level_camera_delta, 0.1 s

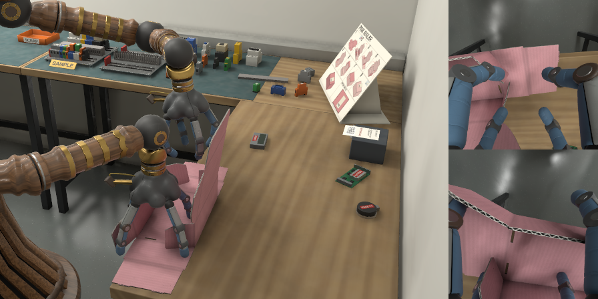R -151 840 1074, 1 100 -1, 73 0 68, 195, tips 0 -110 179, 110 -1 179, 0 111 179, -110 0 179. L -78 743 1347, 12 99 -5, -39 9 91, 90, tips 0 55 179, 54 0 179, 0 -55 179, -55 0 179. Base. Camera 1707, 1 49 87, 100 -2 0

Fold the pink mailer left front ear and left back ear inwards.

R497509500496499506490t500500500i500501500m500487504r502502501 L506537519501488502499t500500500i500500500m500500500r500500500 B500500500
